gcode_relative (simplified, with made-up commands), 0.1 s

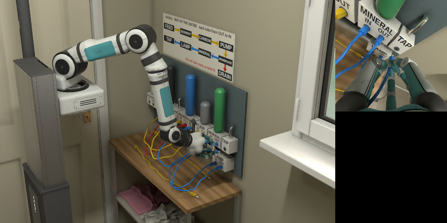R 551 -358 1014, 85 0 -52, -17 -95 -26, 3, tips 0 -7 145, 7 -1 143, 3 8 145, -7 10 147, -10 -7 146. Base. Camera -578 -1834 1956, 48 79 -38, 85 -52 -1

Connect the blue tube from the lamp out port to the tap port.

G91 G1 X0.2 Y-0.5 Z-0.9 A0.0 B-2.3 C0.0 S18.9
